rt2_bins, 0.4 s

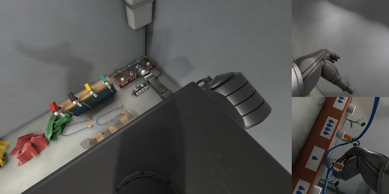R 615 -322 116, 69 -62 -37, 69 72 9, 16, tips 13 20 104, 13 60 104, 6 37 62, -8 34 55, -18 33 50. L 435 281 710, 77 -56 -31, -60 -80 -3, 81, tips 13 10 103, 18 -89 104, 3 -89 105, -11 -90 102, -24 -88 86. Base. Head -34 66. Camera 102 -32 783, 34 -23 -91, -56 -83 0

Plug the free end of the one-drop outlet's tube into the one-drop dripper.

0 130 129 135 158 154 122 207 128 128 128 128 127 128 128 128 128 128 128 128 128 128 128 128 128 128 128 128 128 0 128 128 128 128 128 128 128 128 128 128 128 128 128 128 128 128 128 128 128 128
